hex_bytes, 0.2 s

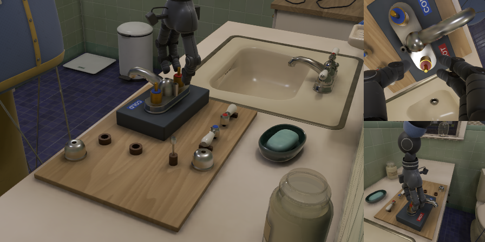R 4 429 949, 0 100 1, -48 -1 87, 52, tips 0 -38 176, 15 37 178, -15 36 178. Camera 543, 1 52 86, 100 -3 0

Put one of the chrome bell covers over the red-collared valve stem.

82079D64C7FA7FD7ACA7E800800800800800800800800800
